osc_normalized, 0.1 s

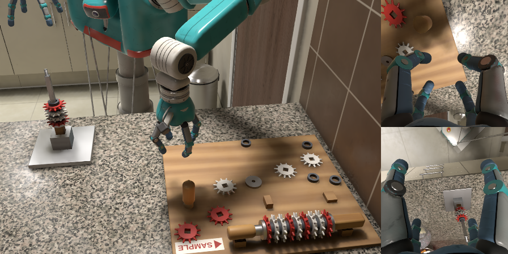R 349 60 1178, 0 0 -100, 0 100 0, 126, tips 0 -73 123, 72 0 123, 0 72 123, -72 0 123. L 331 606 1017, -2 0 -100, 97 -24 -2, 56, tips 0 35 123, 35 0 123, 0 -35 123, -35 0 123. Base. Camera 801 1115 1568, -57 -57 -59, -70 71 0

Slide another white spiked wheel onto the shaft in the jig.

[0.000, 0.000, 0.000, 0.000, 0.000, 0.000, -1.00, 0.000, 0.000, 0.000, 0.000, 0.000, 0.000, 0.000, 0.000, 0.000, 0.000, 0.000, 0.000, -0.082, 0.107, -0.058, -0.003, 0.003, 0.005, 0.11, 0.000, 0.000, 0.000, 0.000, 0.000, 0.000, 0.000, 0.000, 0.000, 0.000, 0.000, 0.000, 0.000, 0.000, 0.000]
